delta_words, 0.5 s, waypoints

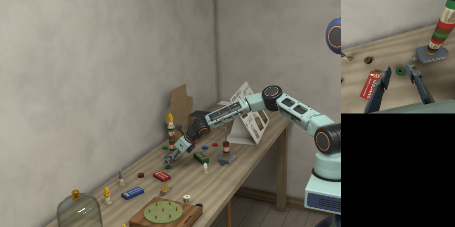R -68 843 1811, -59 74 32, 48 0 88, 49. Base. Camera 891, -2 31 95, 100 7 0

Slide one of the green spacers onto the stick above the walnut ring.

R down 22 away 2
